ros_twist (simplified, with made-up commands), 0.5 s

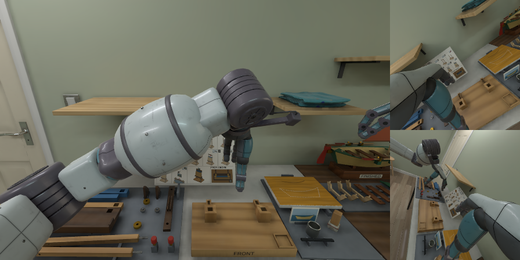R 649 -512 1205, 12 17 -98, 57 80 21, 119, tips 21 -14 152, 30 130 154, 6 130 155. L 687 -117 1109, 0 0 -100, -100 5 0, 119, tips 22 14 152, 30 -126 155, 6 -130 154. Base. Head 0 20. Camera 241 -2 1390, 94 0 -34, 0 -100 0

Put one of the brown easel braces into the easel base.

right_twist: {linear: {x: 0.000, y: 0.000, z: 0.000}, angular: {x: 0.00, y: 0.00, z: 0.00}}
right_gripper: {position: 0.119}
right_thumb: {thumb_x: 0.000, thumb_y: 0.000, thumb_z: 0.000}
right_index: {index_x: 0.000, index_y: 0.000, index_z: 0.000}
right_middle: {middle_x: 0.000, middle_y: 0.000, middle_z: 0.000}
left_twist: {linear: {x: 0.081, y: 0.135, z: -0.107}, angular: {x: -0.06, y: -0.01, z: -0.67}}
left_gripper: {position: 0.088}
left_thumb: {thumb_x: 0.001, thumb_y: -0.035, thumb_z: 0.002}
left_index: {index_x: 0.000, index_y: 0.030, index_z: 0.000}
left_middle: {middle_x: 0.000, middle_y: 0.035, middle_z: 0.000}
cmd_vel: {linear: {x: 0.000, y: 0.000}, angular: {z: 0.000}}
head: {pan: 0.00, tilt: 0.00}
